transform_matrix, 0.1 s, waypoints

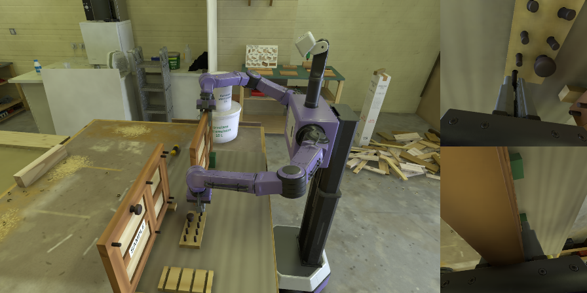R 554 13 284, 0 39 -92, -100 0 0, 28. L 522 401 77, 0 -25 -97, 100 0 0, 9. Base. Camera 358 1207 866, 9 -86 -51, -99 -10 0
right matrix: 0.000 -1.000 -0.002 0.554 -0.922 0.000 0.387 0.013 -0.387 0.002 -0.922 0.284; gripper: 0.028
left matrix: -0.001 1.000 -0.001 0.522 0.967 0.000 -0.255 0.401 -0.255 -0.001 -0.967 0.077; gripper: 0.009
base: 0.000 0.000 0.000

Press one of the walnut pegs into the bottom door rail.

right matrix: -0.002 -1.000 -0.003 0.557 -0.921 0.000 0.388 0.013 -0.388 0.004 -0.921 0.273; gripper: 0.018
left matrix: -0.008 1.000 0.003 0.521 0.966 0.009 -0.259 0.400 -0.259 0.000 -0.966 0.099; gripper: 0.000
